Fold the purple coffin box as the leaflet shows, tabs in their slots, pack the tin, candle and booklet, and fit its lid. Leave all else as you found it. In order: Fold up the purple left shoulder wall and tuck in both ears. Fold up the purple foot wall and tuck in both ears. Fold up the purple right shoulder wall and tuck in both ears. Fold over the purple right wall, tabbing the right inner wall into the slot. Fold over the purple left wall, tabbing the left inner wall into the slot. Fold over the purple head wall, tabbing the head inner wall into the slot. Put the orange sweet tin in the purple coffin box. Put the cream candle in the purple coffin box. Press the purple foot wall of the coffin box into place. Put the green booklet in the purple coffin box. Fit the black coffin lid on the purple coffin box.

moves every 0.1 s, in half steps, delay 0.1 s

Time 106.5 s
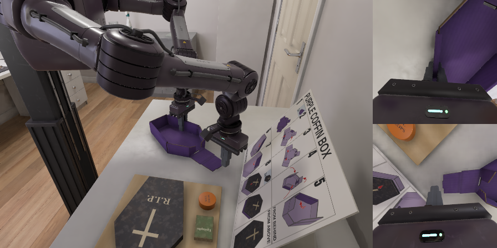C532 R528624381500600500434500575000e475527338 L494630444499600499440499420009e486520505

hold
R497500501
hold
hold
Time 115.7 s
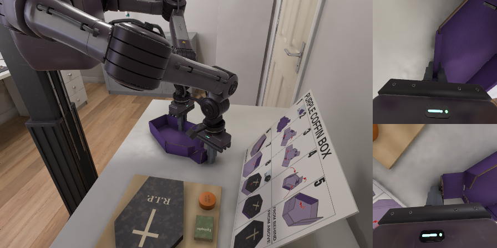C532 R519630392500600500434500575000e478525341 L493630444499600499440499420009e486520506

hold
R499498497
R499498497
hold
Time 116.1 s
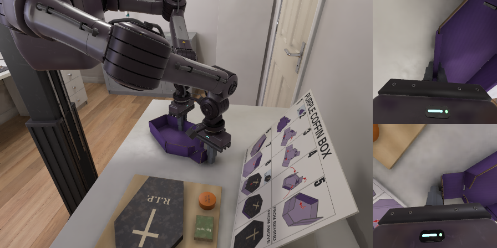C532 R519630392500600500434500575000e478525341 L493630444499600499439499420009e486520506

hold
R496502505
R491506509
R489506510
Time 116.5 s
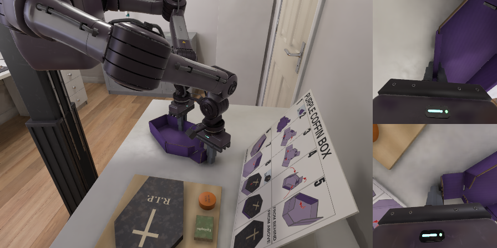C532 R518630392500600500434500575000e478525341 L493630444499600499439499420009e486520506

R491502509
R493494506
R494488504
R494482504
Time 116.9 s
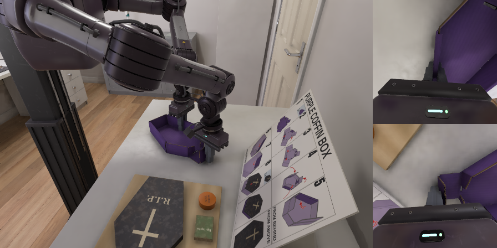C532 R517629393501600500434501575000e478525341 L493630444499600499439499421009e486520506

R493476506
R491472509
R488470512e504484500
R487472514
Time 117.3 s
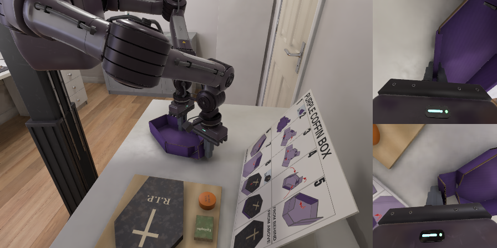C532 R516624395500600500434501575000e478523340 L493630444499600499439499421009e486520506

R486474516
R486476516
R487482514
R491490509
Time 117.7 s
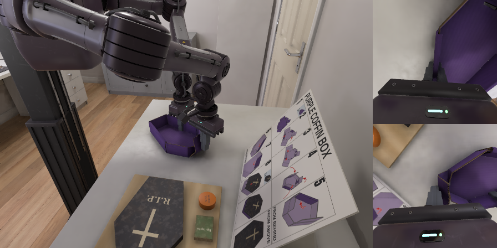C532 R513619398500600499434501575000e478521340 L493630444499600499439499421009e486520506

hold
hold
hold
hold
hold
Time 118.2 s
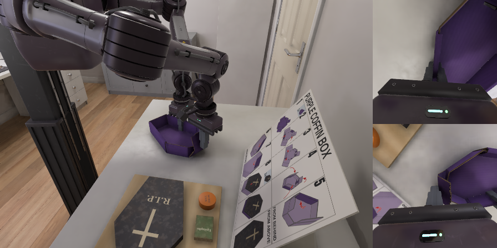C532 R512619398500600500434501575000e478521340 L493630444499600499439499421009e486520506

R498502504
hold
R498502504
hold
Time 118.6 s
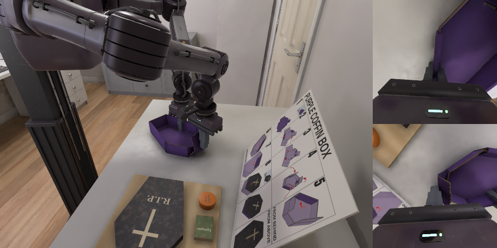C532 R513619398500600499434501575000e478521340 L493630444499600499439499421009e486520506

hold
R498496504502500501540
R499490502503500504500
R509490491511500510500
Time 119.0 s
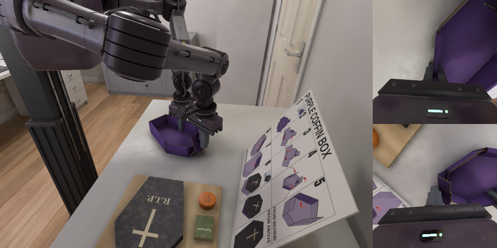C532 R513618399499600500434499575000e478521340 L493630444499600499439499421009e486520506

R516494481522500519500
R510498487528500524500
R500500500530500525500
R492504507532500526500
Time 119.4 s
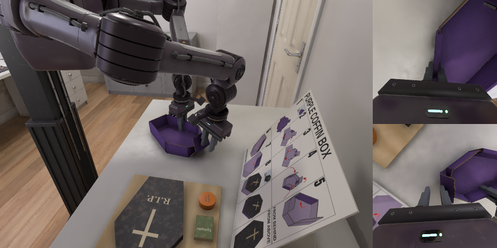C532 R515617396482596520436474573039e476522337 L493630444499600499439499421009e486520506

R491508509531500528500
R491516509526500524500
R489520510522500519487
R483514518512500512500
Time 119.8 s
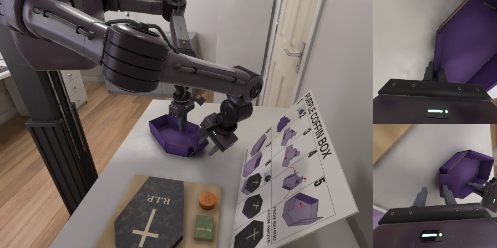C532 R513620398466585539444448564040e477527341 L493630444499600499439499421009e486520506

R475506526
R473504529500500500500
R475504524
R479504521495500496500
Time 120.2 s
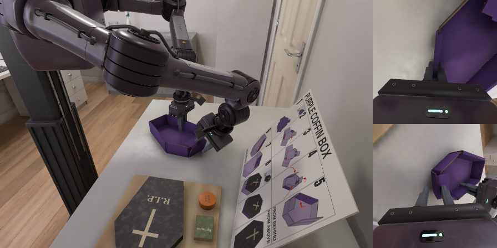C532 R509620403464583542445445563027e476528340 L493630444499600499439499421009e486520505

R479500521492500494500
R483496518487500490500e500490496
R484498515481500484500
R488502512470500475500
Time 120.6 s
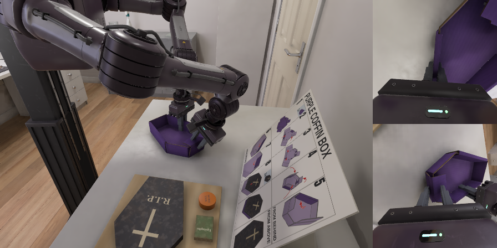C532 R506620407471590533441456568028e476527339 L493630444499600499439499421009e486520506

R492506507461500466500
R495508502460500463500
R496510503464500468500
R496514503476500480500
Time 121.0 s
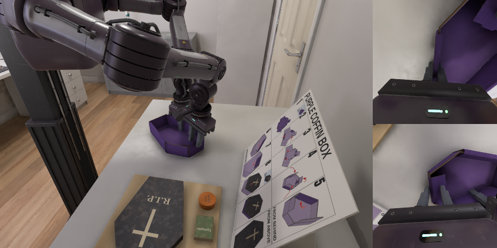C532 R505622407495600505435493575027e478525342 L493630444499600499439499421009e486520505

R496516503487500490500
R497512501495498496500
hold
hold
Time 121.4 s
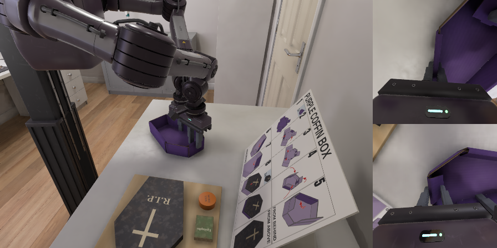C532 R505623408500600500434500575028e480526345 L493630444499600499439499421009e486520505

hold
R495512502
R496520500500500500490
R498522499500500500490
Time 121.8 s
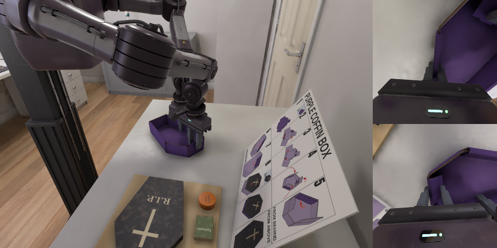C532 R505625407500600500434500575028e479527345 L493630444499600499439499421009e486520505

R500520496500500500490
R503514493
R506508492500500500490
R503504495498500499491
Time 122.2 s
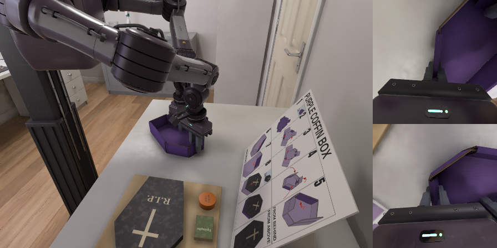C532 R506628406500600500434499575018e479528345 L493630444499600499439499421009e486520505

R502500496498500499491
R497500501500500500495
R497500501500500500495
hold
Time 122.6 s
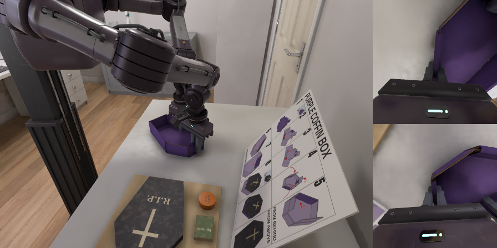C532 R506628406499600500434499576009e479528345 L493630444499600499439499421009e486520505

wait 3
R497502501498500499505
R497506501
R497510501
R497512501
R497516501
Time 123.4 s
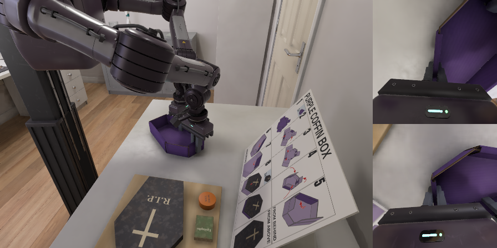C532 R506628406499600501435499576009e479528345 L493630444499600499439499421009e486520505

R497518501
R497522501
R497524501
R498522499
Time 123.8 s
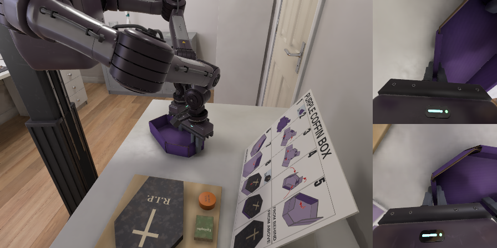C532 R506629406499600501435499576009e479529345 L493630444499600499439499421009e486520505

R496520498
hold
hold
hold
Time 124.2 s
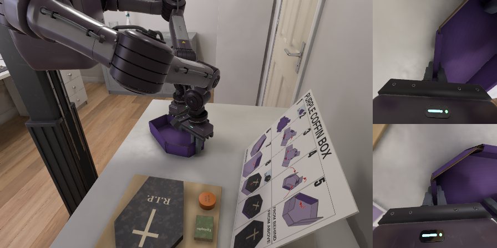C532 R507630406499600501435499576009e479529345 L493630444499600499439499421009e486520505

hold
hold
hold
hold
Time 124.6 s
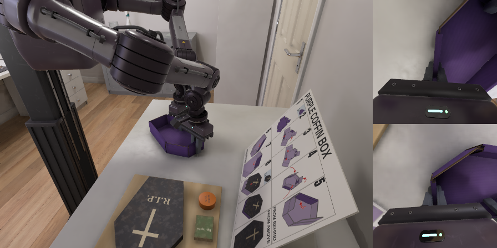C532 R507630406500600501435499576009e479529345 L493630444499600499439499421009e486520505

hold
hold
hold
hold
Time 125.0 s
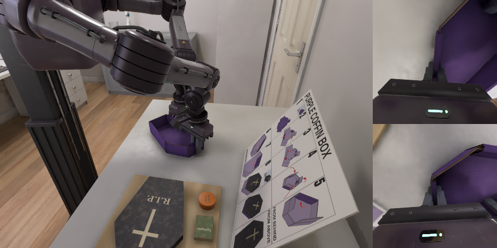C532 R507630406500600500435499576009e479529345 L493630444499600499439499421009e486520505

hold
R498518499
R498520499
R498522499
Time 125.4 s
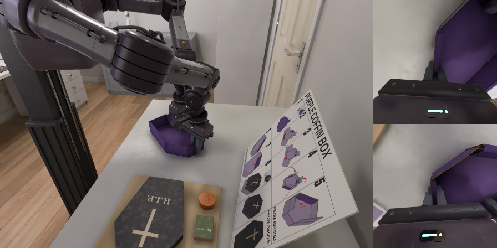C532 R507630406500600500434499576009e479529345 L493630444499600499439499421009e486520505

R496522498498500499500
Re505502509
R496522498498500499510
R496512498498500499507
